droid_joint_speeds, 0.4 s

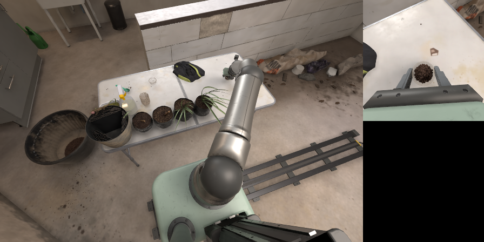R joints 42 81 13 49 -9 18 -11, 701 -462 673, 51 -24 -83, -42 -91 0, 55. Torso joints 480. Base. Camera -4 129 1475, 48 -15 -86, -31 -95 0

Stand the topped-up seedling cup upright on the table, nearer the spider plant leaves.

[0.00, 0.13, 0.01, -0.11, 0.00, -0.01, -0.03, 0.54, 0.000, 0.000, 0.000, 0.000]
